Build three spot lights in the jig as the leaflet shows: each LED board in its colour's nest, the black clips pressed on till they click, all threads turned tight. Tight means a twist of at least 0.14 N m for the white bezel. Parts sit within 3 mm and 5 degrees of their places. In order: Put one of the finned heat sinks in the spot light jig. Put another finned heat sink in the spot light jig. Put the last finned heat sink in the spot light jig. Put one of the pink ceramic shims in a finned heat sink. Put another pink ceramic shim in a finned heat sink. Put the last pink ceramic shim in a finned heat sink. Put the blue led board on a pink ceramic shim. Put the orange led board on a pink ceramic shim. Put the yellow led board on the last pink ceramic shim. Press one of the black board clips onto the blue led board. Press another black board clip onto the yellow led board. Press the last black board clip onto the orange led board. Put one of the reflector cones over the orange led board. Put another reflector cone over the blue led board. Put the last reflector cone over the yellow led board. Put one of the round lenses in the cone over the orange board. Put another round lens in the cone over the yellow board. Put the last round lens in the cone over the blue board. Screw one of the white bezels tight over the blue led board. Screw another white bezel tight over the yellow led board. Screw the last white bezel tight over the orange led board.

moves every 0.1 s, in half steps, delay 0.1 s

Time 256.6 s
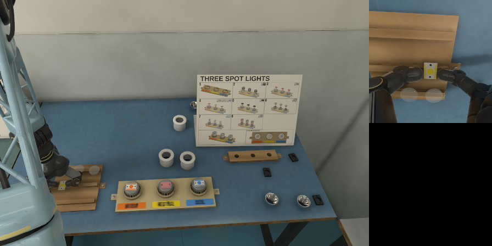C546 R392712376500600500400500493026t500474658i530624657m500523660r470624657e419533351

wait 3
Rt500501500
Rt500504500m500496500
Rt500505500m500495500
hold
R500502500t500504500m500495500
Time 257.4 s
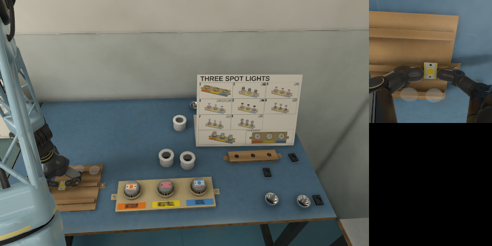C546 R392712376500600500400500493021t500477658i530624657m500521660r470624657e420533351

Rm500495500
Rt500499499i500499501m500498499r500499501
Rt500501498i500494505m500495497r500494505
Ri500493506r500493506
Rt500503499i500492506m500495498r500492506
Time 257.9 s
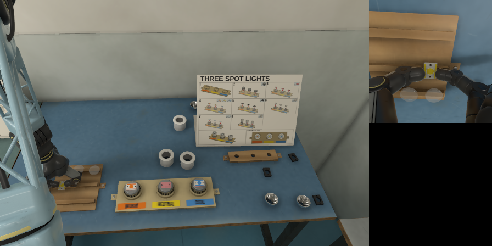C546 R392712376500600500400500493017t500478658i530623658m500519660r470623658e419533351

Ri500492506r500492506
Ri500492506r500492506
Ri500492505r500492505
Ri500492505r500492505
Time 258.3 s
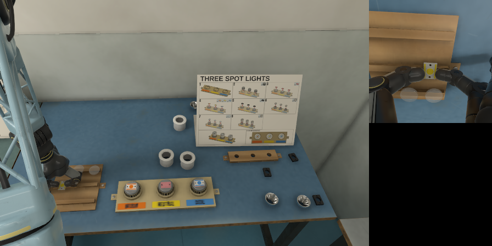C546 R392712376500600500400500493017t500478658i530613666m500519660r470613666e419533351

R500496500i500492505r500492505
R500486500i500493504r500493504
R502462499i500494504r500494503
R504434499
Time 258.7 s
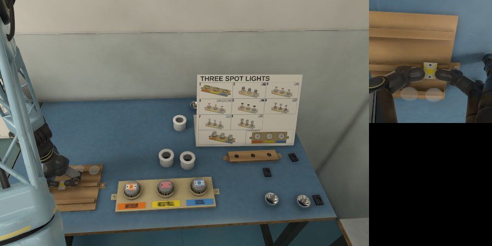C546 R392711376500600500400500493017t500478658i530604672m500518660r470604672e420532351

R518428500500522500500
R537442499500552500500
R550464498498576501500
R556478498498584501500
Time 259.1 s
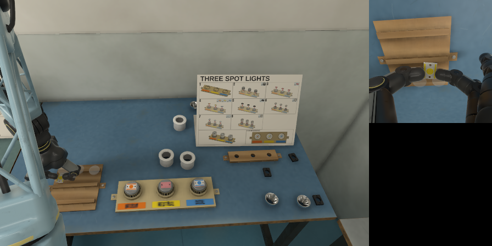C546 R396699375500600501400500510017t500478658i530601674m500518660r470600673e428523342

R560488499500586500500
R561496497500588500500
R560498499500588500500
R562500499498586500500
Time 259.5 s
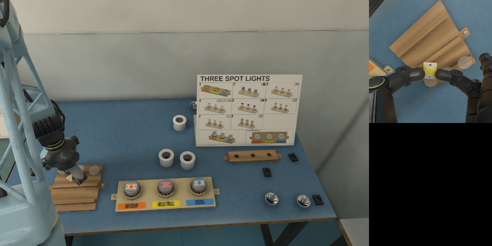C546 R408695375500600500425499566017t500478658i530600674m500518660r470600673e430519337

R560500499498586500500
R560500499500586500500
R561500497500586498500
R560498499500586498500
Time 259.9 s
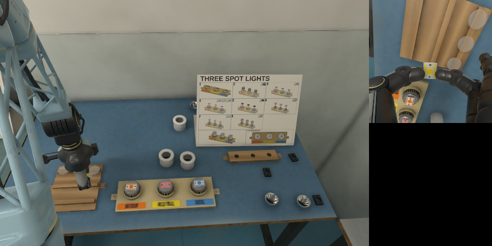C546 R420695375499600500478500598017t500478658i530600674m500518660r470600673e432518336

R558498498500586500500
R560500499500586500500
R563500497500586500500
R560500499500586498500
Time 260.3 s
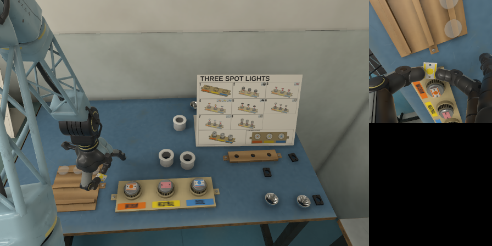C546 R433695374500600500540500592017t500478658i530600674m500518660r470600673e434517335

R560500499500586498500
R560500499500586500500
R562500499500586500500
R562500499500586500500
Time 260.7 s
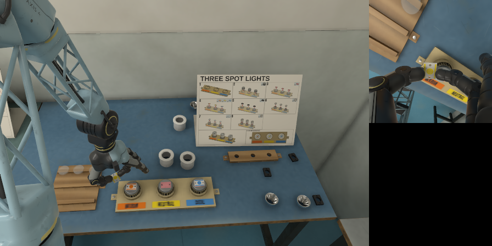C546 R445695374500600500586500551017t500478658i530600674m500518660r470600673e435517336

R558500498500586500500
R558500498500586500500
R560500499499586498500
R560500499499586498500
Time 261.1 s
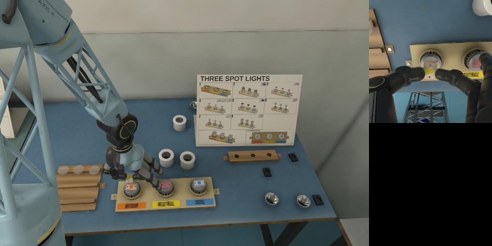C546 R458695374499600500599501490017t500478658i530600674m500518660r470600673e437518337

R560502499500586498500
R563502497500586500500
R561502497500586500500
R558504498500584498500
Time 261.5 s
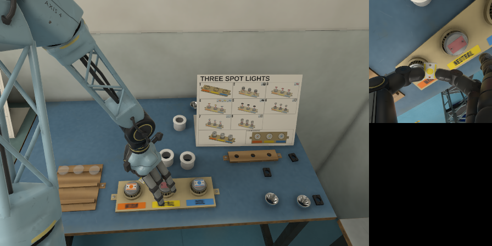C546 R471695373500600500574500433017t500478658i530600674m500518660r470600673e436521341

R554506499500578498500
R550508498500570498500
R541512500500556500500
R531516500500540500500
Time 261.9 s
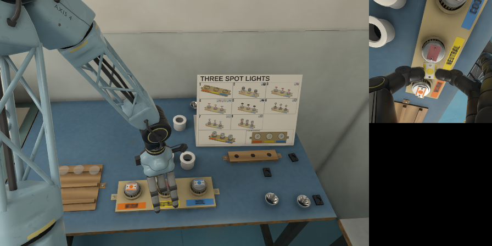C546 R482696373500600500526500404017t500478658i530600674m500518660r470600673e435525346

R521520499500522500500
R509522498
R500520498
R500514500500500498500
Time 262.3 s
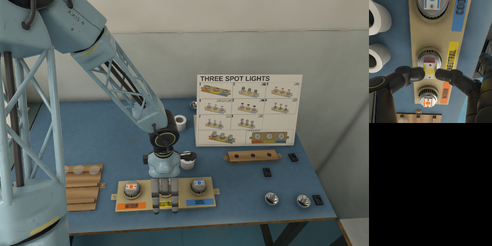C546 R486700373500600500507500400017t500478658i530600674m500518660r470600673e438529351

hold
R500502500500500500500
hold
R500502500
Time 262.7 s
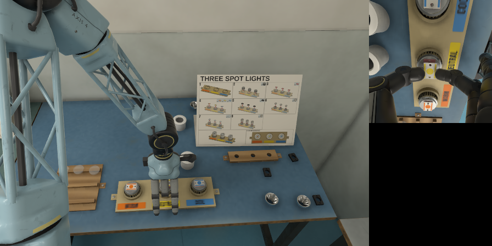C546 R486702373500600500507500400017t500478658i530600674m500518660r470600673e439530352

hold
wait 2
R502500500
R501502502
R501504502
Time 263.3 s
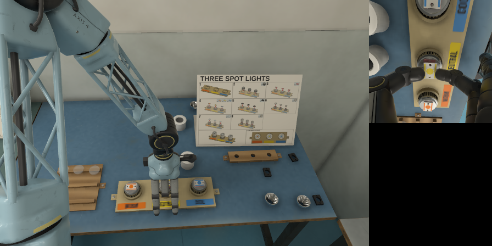C546 R487703373500600500507500400017t500478658i530600674m500518660r470600673e439530352

R500504502
R500506500
R500506500
R502508500
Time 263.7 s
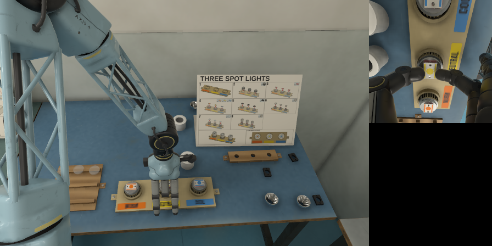C546 R487704373500600500507500400017t500478658i530600674m500518660r470600673e439531353

R500508500
R500510500
R500508500
R500506500
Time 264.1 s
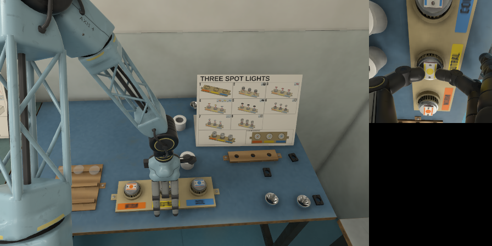C546 R487706373500600500507500400016t500478658i530600674m500518660r470600673e440532355

R500500500
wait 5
Rt500502499m500497499
Rt500501500m500499500
R500498500t500499500m500501500
hold
R500500500t500498500m500502500
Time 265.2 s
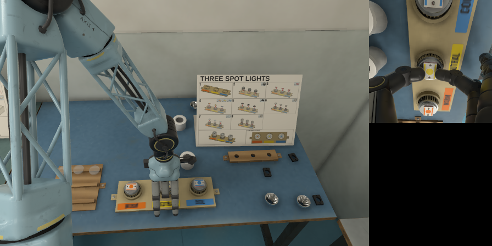C546 R487705373500600500507500400016t500478658i530600674m500518660r470600673e441532355

Rt500497500i500503498m500503500r500503498
Rt500497500i500513492m500504500r500513493
Ri500516490r500518489
Ri500516489r500518488
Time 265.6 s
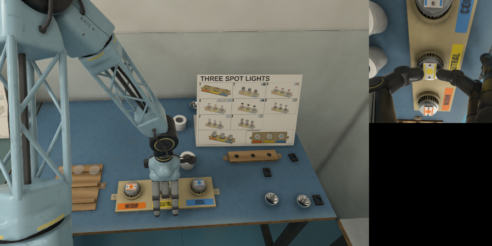C546 R487705373500600500507500400022t500476658i530604672m500521660r470604671e441532355

Ri500512490m500501500r500512491
Ri500509493r500507494
Ri500506495r500504496
R500498500t500499500m500502500
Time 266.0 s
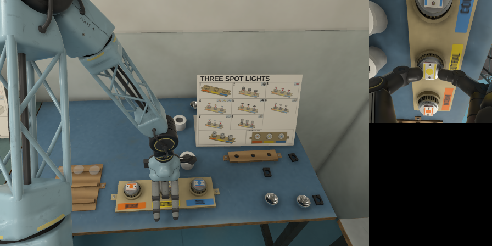C546 R487705373500600500507500400025t500475658i530621660m500523660r470622659e440532355

R500490500t500497500m500504500
R504482501500498500500r500501499
R526474504500488500500
R555472512500478500500
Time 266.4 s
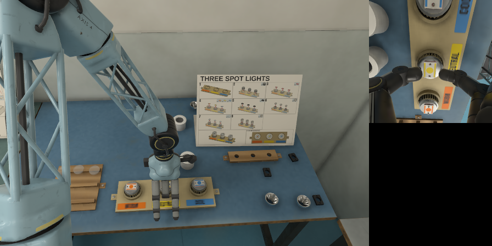C546 R487704373500600500507500400030t500473658i530624657m500526660r470624657e440530353

R594478519500462500500
R620490524500448500500
R635498528499440498500
R637500528499438498500
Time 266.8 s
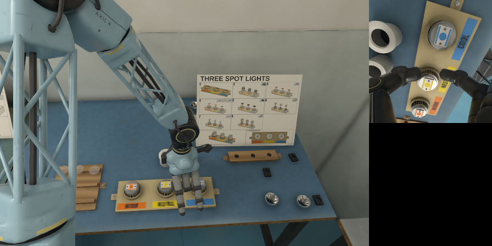C546 R504699377500600500532500405031t500472658i530624657m500527660r470624657e450530354

R635498530500440498500
R637500528500440498500
R637500528500440498500
R635500528500440498500
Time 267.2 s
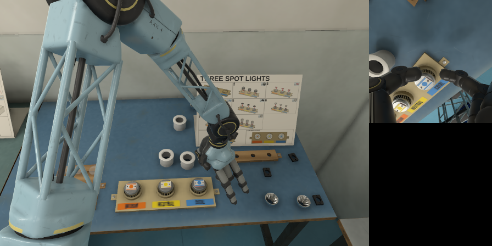C546 R532699383501600500570499429031t500472658i530624657m500527660r470624657e469536357

R635498530500440500500
R637500528500440500500
R635504530500440498500
R631510529500444498500
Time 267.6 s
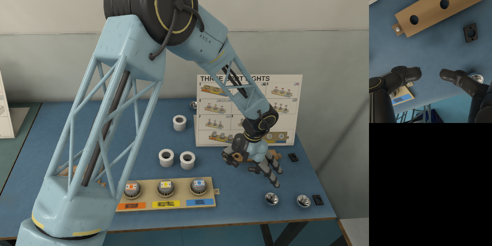C546 R560699389501600499594499466031t500472658i530624657m500527660r470624657e489544358

R608528523500454498500
R580546518502466499500
R541554510502482499500
R514546503
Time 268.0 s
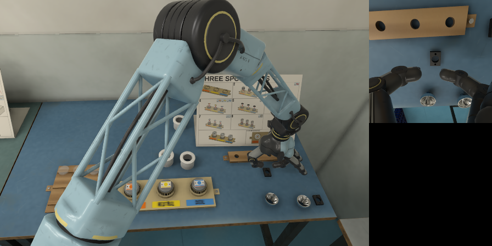C546 R583705394501600499600499500031t500472658i530624657m500527660r470624657e507555357

R498532501
R496518501
hold
hold
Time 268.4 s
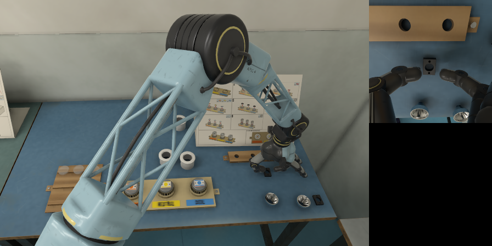C546 R585712394502600500600498502031t500472658i530624657m500527660r470624657e511560358

hold
R500500500
hold
R500502502500498500500
R497504503
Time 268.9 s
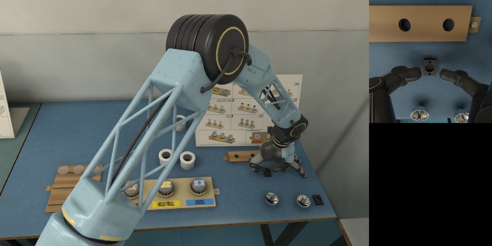C546 R585712394502600500600498502031t500472658i530624657m500527660r470624657e511560358

R497508503
R500510502
R500512500
R500510500
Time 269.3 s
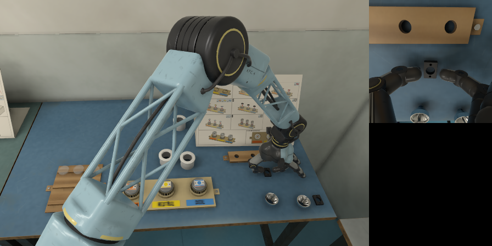C546 R584714395502600500600498503031t500472658i530624657m500527660r470624657e511561359

R500510500
R500508500
R500508500
R500506500
